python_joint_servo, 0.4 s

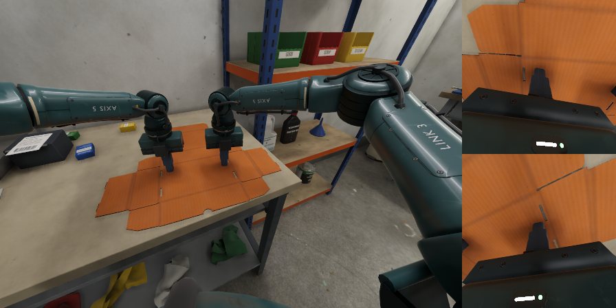R joints 107 21 -112 78 -71 77 -123, 534 -98 865, 2 1 -100, -8 -100 -1, 0. L joints 110 13 -120 71 -63 75 -135, 547 80 865, 1 1 -100, -7 -100 -1, 0. Torso joints 271. Base. Camera 111 -20 1214, 78 -19 -59, -24 -97 0
right.servo_j([1.870, 0.361, -1.962, 1.358, -1.239, 1.350, -2.154])
right.gripper.move(0.000)
left.servo_j([1.920, 0.235, -2.087, 1.235, -1.102, 1.309, -2.363])
left.gripper.move(0.000)
torso.move(0.271)
base.move(0.000, 0.000, 0.000)

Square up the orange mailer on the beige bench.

right.servo_j([1.885, 0.347, -1.949, 1.323, -1.215, 1.405, -2.173])
left.servo_j([1.936, 0.248, -2.069, 1.220, -1.092, 1.338, -2.392])
base.move(0.000, 0.000, -0.001)
